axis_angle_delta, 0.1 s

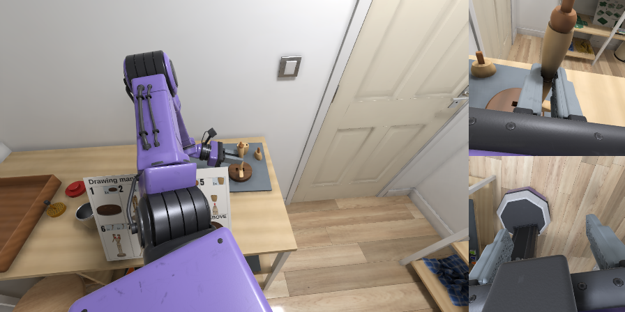R 435 -300 371, 0 0 -100, 0 -100 0, 94. L 351 527 151, 86 -40 -32, -42 -91 1, 16. Base. Head 62 47. Camera 88 71 722, 32 61 -73, 88 -47 0

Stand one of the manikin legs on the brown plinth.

right position: 0.0 0.0 0.0
left position: 0.1 -1.0 -0.6; rotation: 0.28 0.20 -0.94 3.2; gripper: 0.0
base: 0.0 0.0 0.0
